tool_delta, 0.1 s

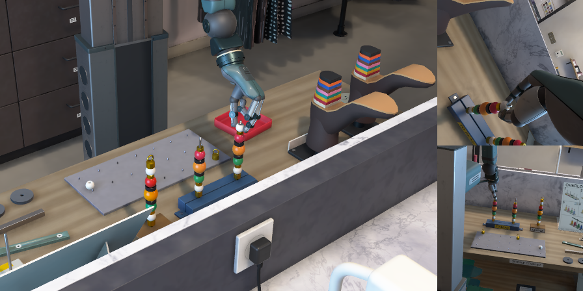R 85 869 1448, -19 96 -22, 76 0 -65, 8, tips 15 31 124, 15 64 125, 7 44 63. Base. Camera 1048, 2 54 84, 100 -4 0

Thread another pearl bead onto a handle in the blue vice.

R500500500500500500507t500494500i500505500m500500502 B500500500
